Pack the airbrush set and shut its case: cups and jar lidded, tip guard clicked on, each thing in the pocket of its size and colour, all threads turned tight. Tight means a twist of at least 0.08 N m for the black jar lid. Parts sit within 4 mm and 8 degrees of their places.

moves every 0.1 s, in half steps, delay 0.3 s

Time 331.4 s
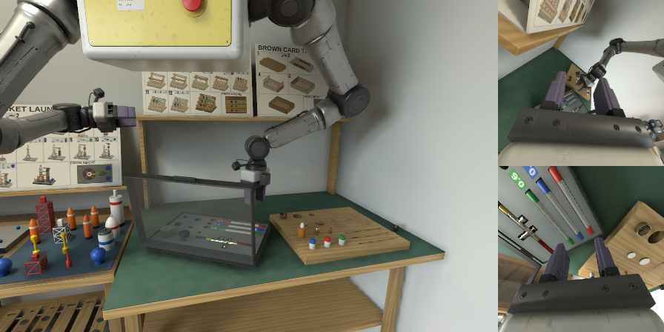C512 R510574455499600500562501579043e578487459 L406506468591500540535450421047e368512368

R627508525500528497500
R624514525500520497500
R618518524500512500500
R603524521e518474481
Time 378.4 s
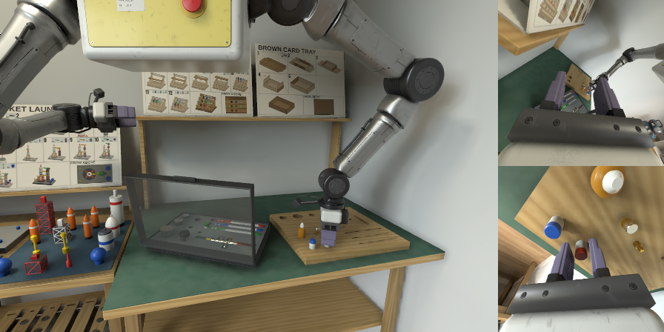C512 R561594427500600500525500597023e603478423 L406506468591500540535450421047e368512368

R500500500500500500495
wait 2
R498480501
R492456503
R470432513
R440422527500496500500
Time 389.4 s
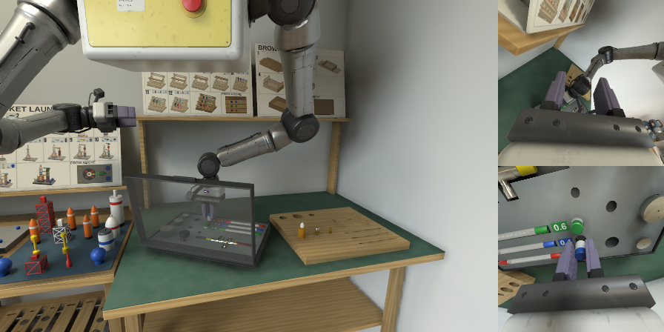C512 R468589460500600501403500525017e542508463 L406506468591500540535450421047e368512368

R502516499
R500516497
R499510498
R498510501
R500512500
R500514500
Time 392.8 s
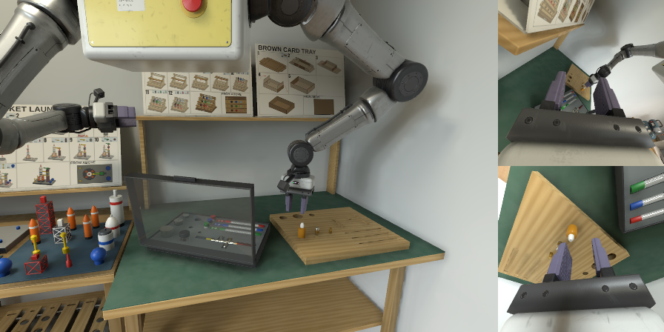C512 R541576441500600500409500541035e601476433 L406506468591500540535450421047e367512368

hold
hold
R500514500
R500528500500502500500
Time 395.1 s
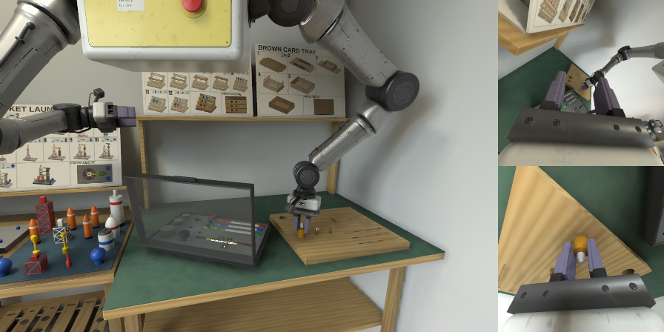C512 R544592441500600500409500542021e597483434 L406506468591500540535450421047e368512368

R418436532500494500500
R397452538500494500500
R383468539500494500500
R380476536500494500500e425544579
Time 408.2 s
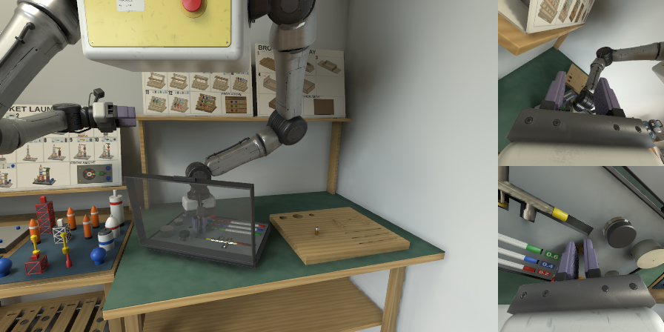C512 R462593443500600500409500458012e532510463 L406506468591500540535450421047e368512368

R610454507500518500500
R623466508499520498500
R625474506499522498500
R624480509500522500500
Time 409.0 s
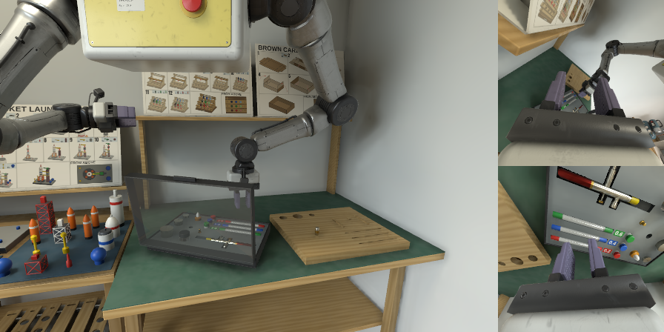C512 R500574446499600500402499480024e572492460 L406506468591500540535450421047e367512368

R624508499500522500500
R622518493500520500500
R615526488500518500500
R595532489500512500500e531478440
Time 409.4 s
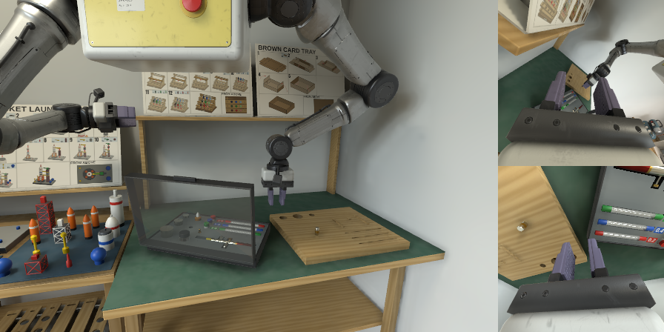C512 R527572447500600500400500495024e593479447 L406506468591500540535450421047e367512368

R575534489
R546532494
R524528499
R507516499
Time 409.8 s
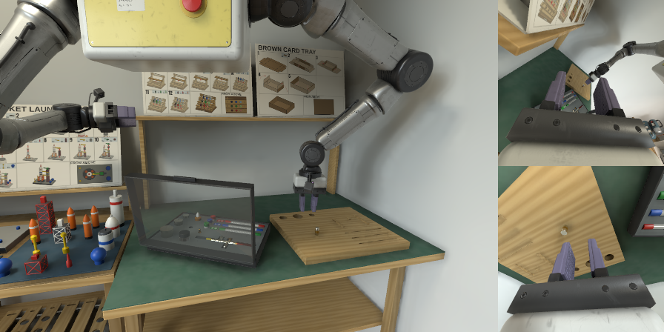C512 R551577445500600500400500508024e604470432 L406506468591500540535450421047e368512368

R502506499
R500500500
hold
R500502500
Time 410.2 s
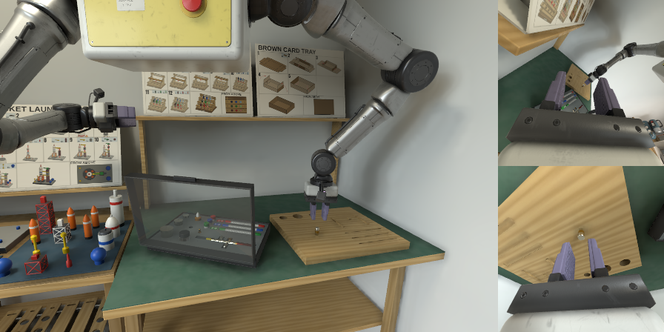C512 R557583445500600500400500508024e604471430 L406506468591500540535450421047e368512368

R500512500
R498526501
R498538501
R500544500
R500538500
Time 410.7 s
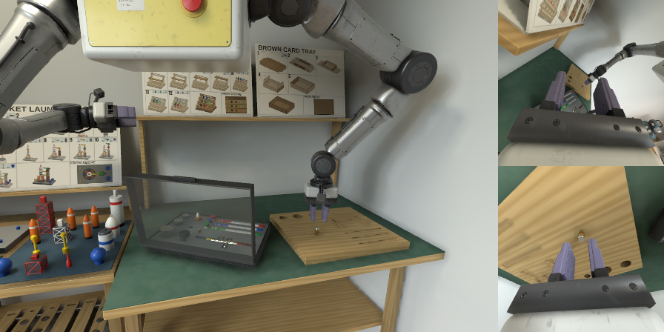C512 R557585445500600500400500508024e604472431 L406506468591500540535450421047e368512368

R500526500
hold
R500504500
hold
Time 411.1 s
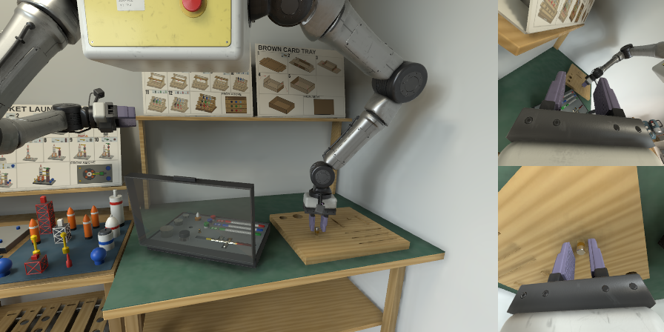C512 R557593445500600500400500508024e600477433 L406506468591500540535450421047e368512368

R500500500502500499484
hold
R500500500
hold
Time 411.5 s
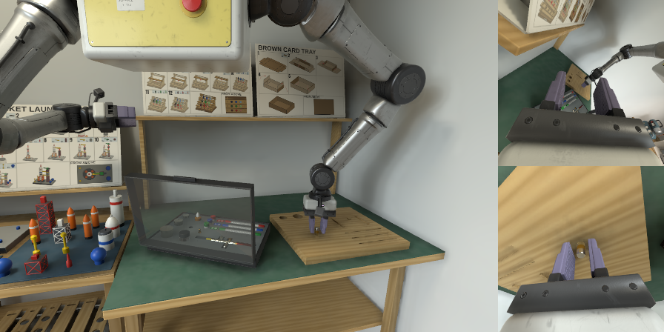C512 R557594445500600500400500508024e599479434 L406506468591500540535450421047e368512368

hold
hold
hold
hold
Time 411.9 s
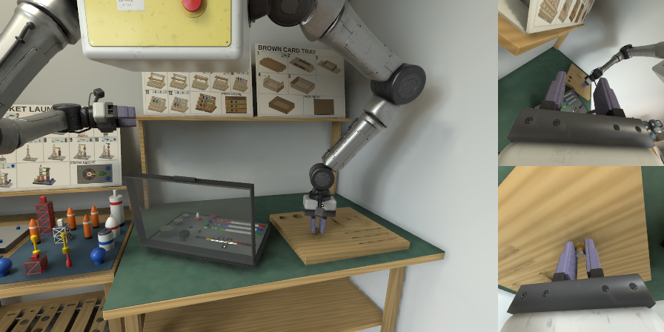C512 R557594445500600500400500508013e599479433 L406506468591500540535450421047e368512368

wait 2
R497478500
R490452500
R462432504500498500500
R429424507498494501500
R396436513498488501500
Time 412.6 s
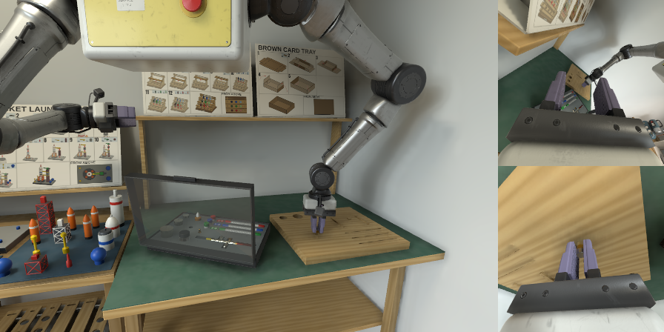C512 R557592445500600500400500508011e600478433 L406506468591500540535450421047e368512368

R377456515500482500500
R364474518500480500500
R364484521500480500500e422556585
R365492522500480500500
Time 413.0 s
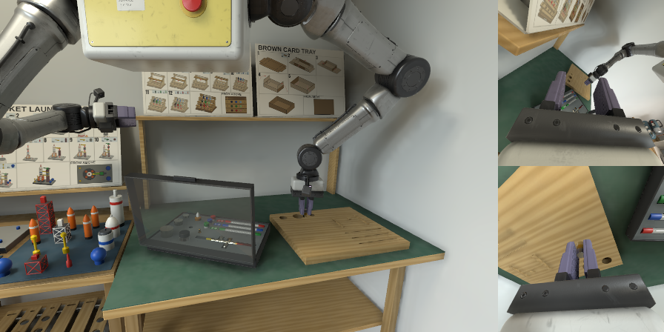C512 R544578446500600500400500504011e601474435 L406506468591500540535450421047e368512368

R364496521500480500500
R363502516500482500500
R364504515500482500500
R363508511500480500500
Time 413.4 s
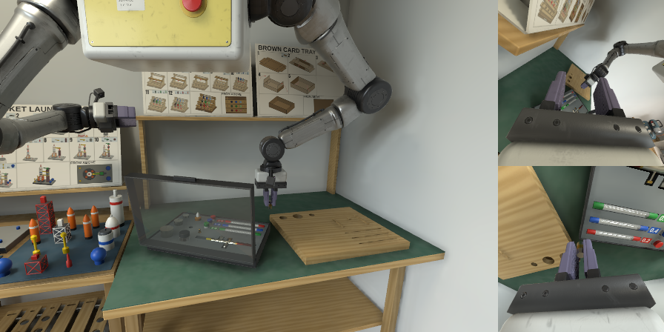C512 R515574451500600500401500488011e585486452 L406506468591500540535450421047e368512368

R364514505500480500500
R365522497501480502500
R374530492501482502500
R396544490500484500500
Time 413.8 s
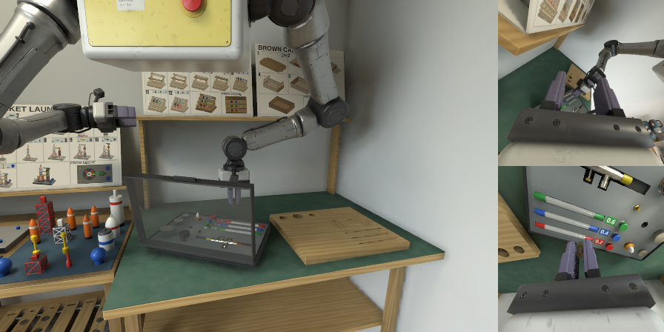C512 R485574454501600500403501474011e560497465 L406506468591500540535450421047e368512368

R423552492500486500500
R458548495
R483538498501496502500
R497522500
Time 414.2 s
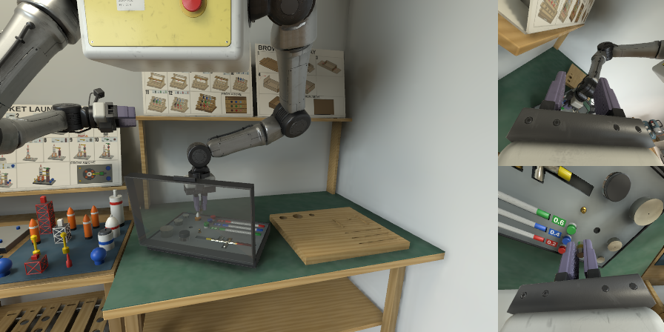C512 R459581452501600501408501461011e533505468 L406506468591500540535450421047e368512368

hold
hold
hold
hold
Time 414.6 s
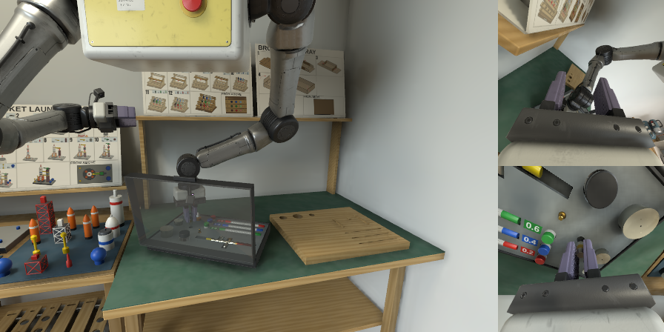C512 R452590452500600501409501458011e525509465 L406506468591500540535450421047e368512368

R501508502
R501514502
R500514500
R500510500
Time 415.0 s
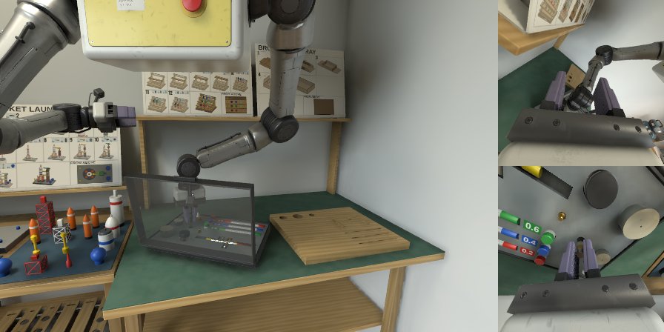C512 R453590452500600501409500458011e525509465 L406506468591500540535450421047e368512368

R500508500
R500506500
hold
hold
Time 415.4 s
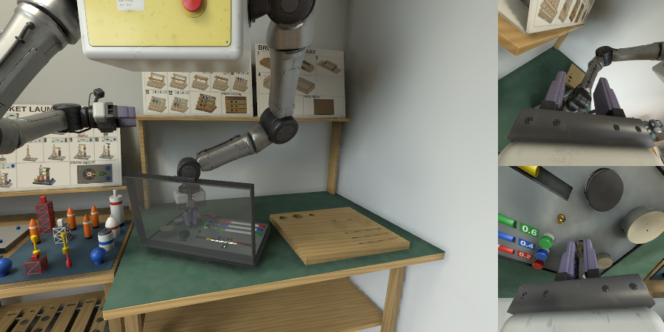C512 R453593452500600501409501458011e525510464 L406506468591500540535450421047e368512368

hold
R500508500
R500516500500500500508
R499514498
hold
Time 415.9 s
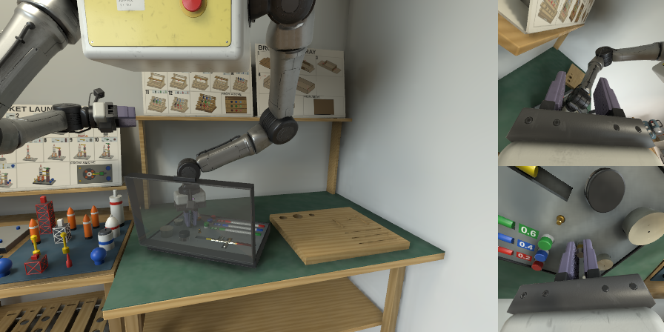C512 R453593452500600501409501458011e524510464 L406506468591500540535450421047e368512368

hold
hold
hold
hold
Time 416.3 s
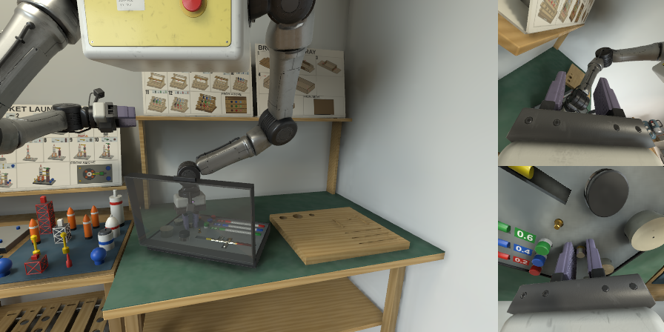C512 R453596452500600501409501458019e524511463 L406506468591500540535450421047e368512368

hold
R501480502
R500454500497504500526
R502426499487528493500
R503404495476552486500
R505390493474566480500
R504384492473572475500
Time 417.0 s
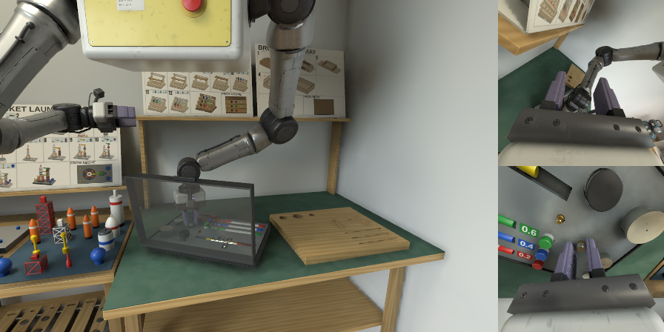C512 R453591452500600500409500459019e525509465 L406506468591500540535450421047e368512368

R505382491475572471500
R507380489480572468500
R511382489482570464500e498474530
R516384485483568462500e497442558
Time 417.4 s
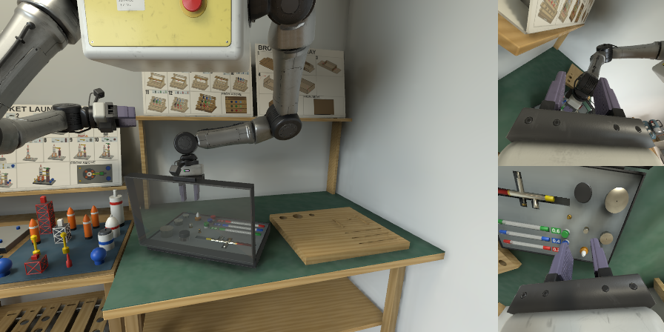C512 R453568451509598481400509502035e529507467 L406506468591500540535450421047e368512368

R525386473485566458500e501426566
R530396451488566456500e505430555
R533424423490564452500e504466525
R535454402492562451500e505508493
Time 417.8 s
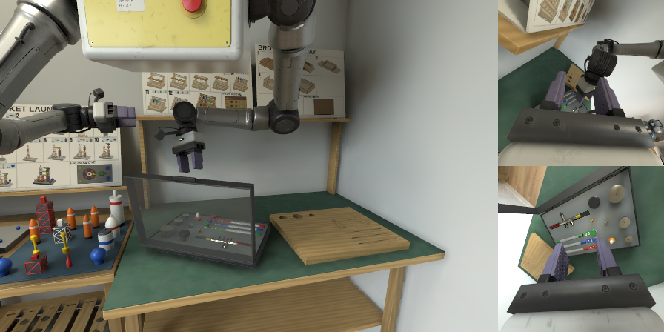C512 R456543448517591461419535547045e530500474 L406506468591500540535450421047e367512368

R533490390493560449500
R530518392496556450500
R521536407500548454500
R513540429502538463500
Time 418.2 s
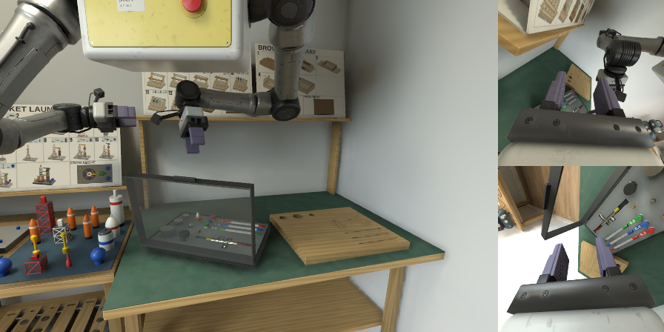C512 R463526434523581446464559573045e531493480 L406506468591500540535450421047e368512368

R504534453501524476500
R501526472500512487500
R497514487
R499504496
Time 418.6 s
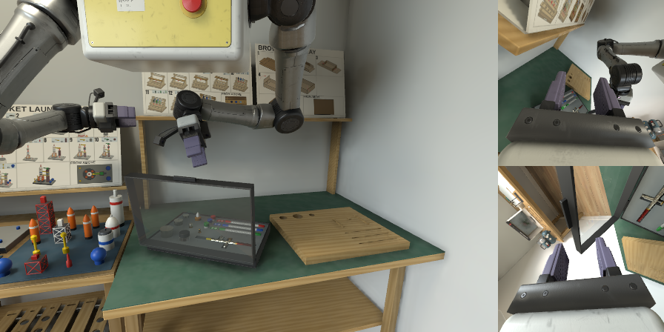C512 R468532414527572436512563577045e532503471 L406506468592500540535450421047e367512368

hold
hold
R497510492
R495520484
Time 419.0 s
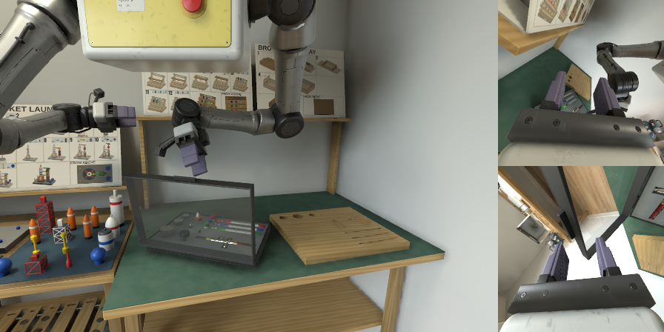C512 R467536410528571435520562576045e531505469 L406506468591500540535450421047e367512368

R494526479
R495528481
R494528479
R494526477
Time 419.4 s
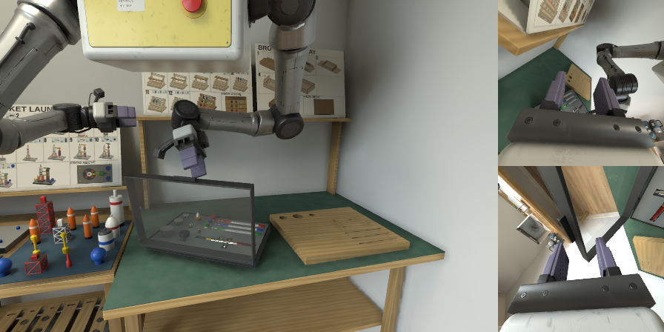C512 R467538408528571435520562576045e530507467 L406506468591500540535450421047e367512368

R495524481
R496520488498500501500
R501508504494500502500
R506496523491500502500
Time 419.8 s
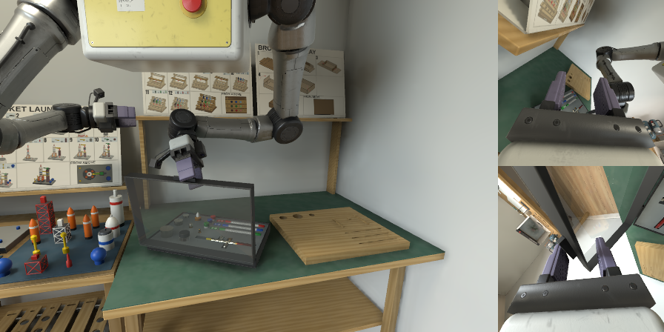C512 R466544404528571435520562576045e529510464 L406506468591500540535450421047e367512368

R511490543506502498500
R515488554528500493500
R518486565544500488500
R518484568554500485500
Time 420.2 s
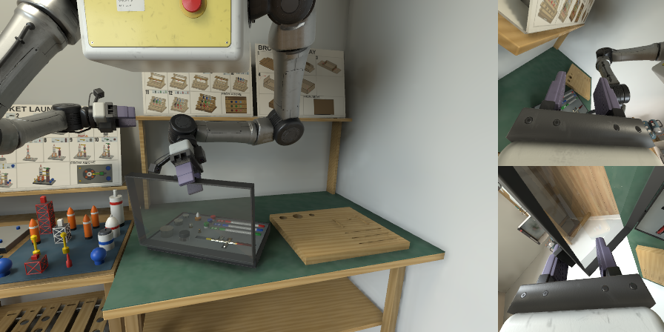C512 R466546404527568432519565573046e530510463 L406506468591500540535450421047e367512368

R518486568557500485500e470450549
R516490566553500486500e463436557
R518496565538500490500e479442547
R518504565522500493500e505458532
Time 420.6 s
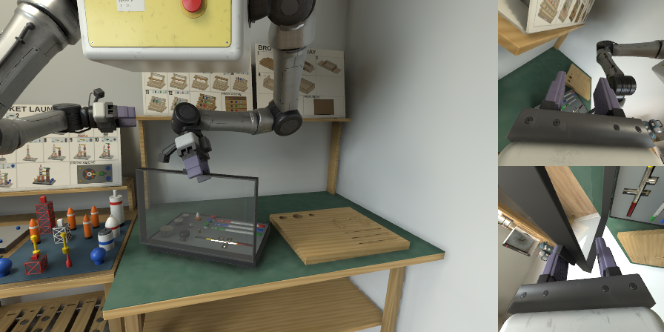C512 R469543417533583454524540589046e529502472 L406506468591500540535450421047e368512368

R518512565506500498500
R518520568493500501500
R518532568481500505500
R518540568475500507500
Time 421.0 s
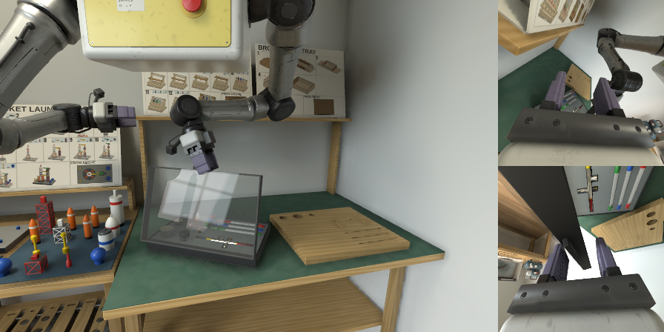C512 R473542431539590480526510596046e525491481 L406506468591500540535450421047e368512368

R517548563472500509500
R517552560471500508500
R515558554471500508500
R512562551472500509500
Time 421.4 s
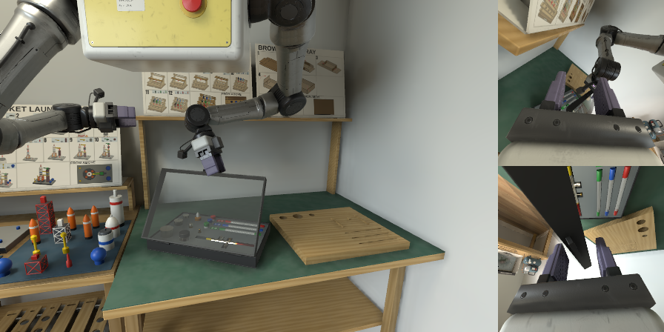C512 R477548446537588470525522594045e535487483 L406506468591500540535450421047e368512368

R511566547472500509500
R511568540471500508500
R509568534473500508500
R507566528475498507500
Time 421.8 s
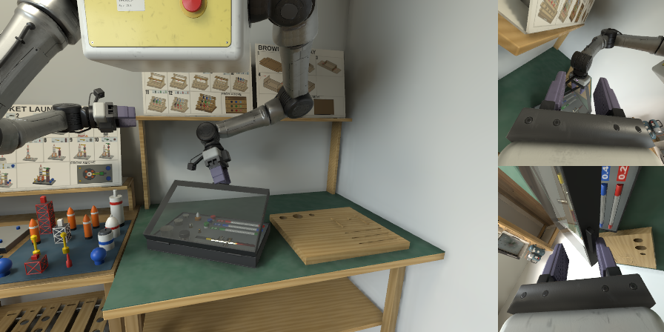C512 R480560458532581451523544587046e540490480 L406506468591500540535450421047e368512368

R506560521477498506500
R503554513479500506500
R501544507484500505500
R501534504488498504500
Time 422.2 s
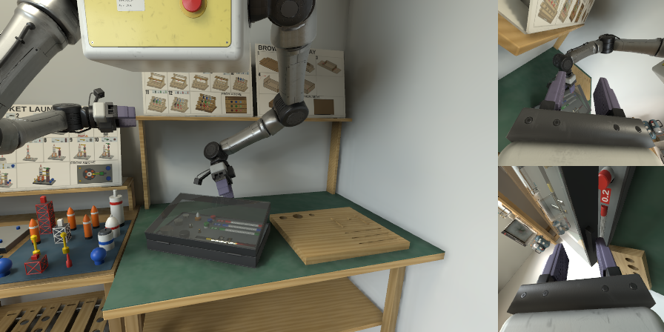C512 R482575466528570434520562575046e534497476 L406506468591500540535450421047e368512368

R500524503491500502500
R500518503494500502500
R498510501
hold
